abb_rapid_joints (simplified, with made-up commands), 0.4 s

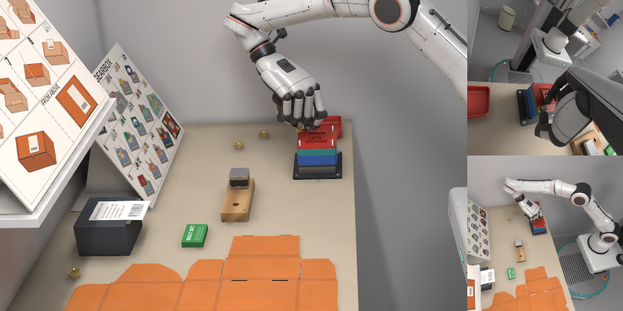R joints 32 43 64 -53 145 129, 511 -280 885, -2 3 -100, -79 62 4, 10, tips 24 44 154, 25 87 157, 9 64 89, -14 61 80, -31 59 72. Torso joints 405. Base. Camera 423 1433 1677, 13 -89 -44, -99 -11 -9
MoveAbsJ [31.6,43.1,64.3,-52.8,145.1,128.7], v10, fine, tool0;
g_MoveTo 9.8;
Set_thumb [24.2,44.2,154.2];
Set_index [24.9,87.1,156.5];
Set_middle [9.4,63.5,89.0];
Set_ring [-14.2,60.6,79.6];
Set_little [-31.2,59.2,72.2];
Set_torso [405.2];
Set_base [0.0,0.0,0.0];

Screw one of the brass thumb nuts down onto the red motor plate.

MoveAbsJ [21.0,33.6,79.8,-65.1,123.4,104.1], v200, fine, tool0;
g_MoveTo 14.1;
Set_thumb [24.3,40.9,154.1];
Set_index [24.2,91.4,156.4];
Set_middle [8.4,62.4,102.7];
Set_ring [-14.2,57.8,87.8];
Set_little [-30.4,56.7,78.6];
